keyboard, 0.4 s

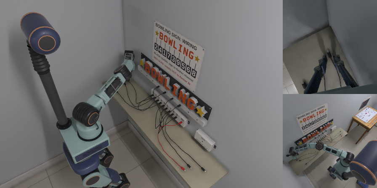R -112 1170 1446, -7 99 16, 91 0 41, 25. Base. Camera 1205, 0 68 73, 100 -1 0

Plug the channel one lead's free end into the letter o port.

> a1 f10 w4
